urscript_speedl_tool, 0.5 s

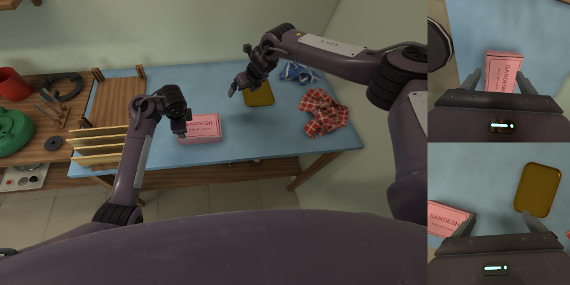R 118 566 571, -17 93 34, 89 0 45, 106. L -120 592 415, -3 96 28, -11 -28 95, 80. Base. Camera 717, 0 87 50, 100 0 0

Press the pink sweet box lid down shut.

speedl(in_tool([0.000, -0.001, 0.000, 0.00, 0.00, 0.00]), a=5) # right
rq_move(10) # right
speedl(in_tool([0.153, 0.007, -0.041, -0.28, -0.02, 0.00]), a=5) # left
rq_move(71) # left
set_base([0.000, 0.000, 0.000])
